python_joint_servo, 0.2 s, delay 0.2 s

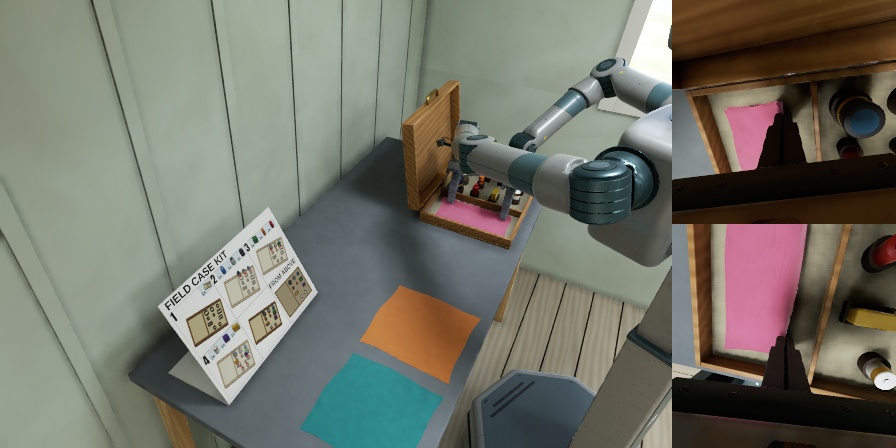R joints 88 35 -125 110 -100 50 -127, 504 -158 31, -6 14 -99, 40 -90 -15, 2. L joints 71 -13 -93 36 75 -85 75, 680 -81 32, -6 15 -99, 40 -90 -16, 2. Torso joints 796. Base. Camera -271 1130 1045, 64 -47 -61, -59 -81 0
right.servo_j([1.536, 0.606, -2.178, 1.918, -1.739, 0.873, -2.219])
right.gripper.move(0.002)
left.servo_j([1.247, -0.222, -1.624, 0.626, 1.314, -1.476, 1.306])
left.gripper.move(0.002)
torso.move(0.796)
base.move(0.000, 0.000, 0.000)

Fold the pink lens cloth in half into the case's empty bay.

right.servo_j([1.536, 0.607, -2.177, 1.916, -1.736, 0.872, -2.223])
right.gripper.move(0.012)
left.servo_j([1.246, -0.223, -1.624, 0.625, 1.314, -1.477, 1.305])
left.gripper.move(0.012)
